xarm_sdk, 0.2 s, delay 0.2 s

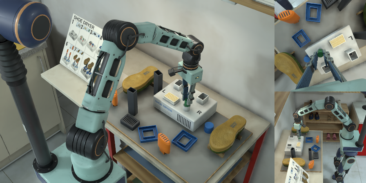R 564 -7 157, 0 0 -100, 26 97 0, 22. Base. Camera -342 -641 1187, 51 54 -67, 71 -71 -3
arm.set_servo_cartesian([563.6, -6.7, 157.0, -179.8, 0.0, 164.9])
arm.set_gripper_position(138)
base.move(0.0, 0.0, 0.0)

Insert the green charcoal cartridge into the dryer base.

arm.set_servo_cartesian([563.8, -6.9, 147.6, -179.9, 0.0, 164.9])
arm.set_gripper_position(89)
base.move(-0.3, -0.1, 0.0)
